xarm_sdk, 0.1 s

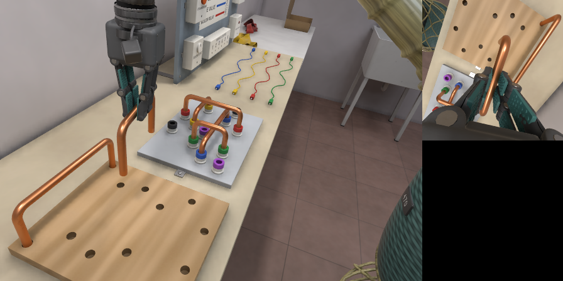R 712 142 213, 1 1 -100, 96 27 1, 13. Camera 415 516 479, 29 -76 -58, -89 -43 12
arm.set_servo_cartesian([712.5, 141.8, 212.6, 179.5, -0.3, 105.8])
arm.set_gripper_position(102)

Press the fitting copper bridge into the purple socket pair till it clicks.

arm.set_servo_cartesian([691.5, 80.7, 220.1, 180.1, -0.2, 113.1])
arm.set_gripper_position(0)
